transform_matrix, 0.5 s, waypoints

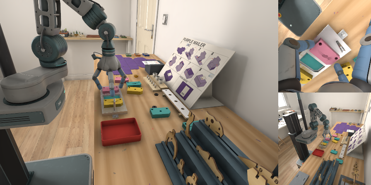R 396 92 845, 0 0 -100, 100 2 0, 83, tips 0 -49 157, 128 0 134, 0 53 158, -126 0 136. Base. Camera 357 -639 1186, 23 86 -46, 97 -23 5
matrix: -0.017 1.000 0.003 0.396 1.000 0.017 0.003 0.092 0.003 0.003 -1.000 0.845; gripper: 0.083; thumb: 0.000 -0.049 0.157; index: 0.128 0.000 0.134; middle: 0.000 0.053 0.158; ring: -0.126 0.000 0.136
base: 0.000 0.000 0.000

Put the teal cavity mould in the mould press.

matrix: -0.117 0.993 -0.001 0.466 0.993 0.117 0.005 0.126 0.005 0.000 -1.000 0.899; gripper: 0.097; thumb: 0.000 -0.058 0.157; index: 0.124 0.000 0.138; middle: 0.000 0.058 0.157; ring: -0.124 0.000 0.138
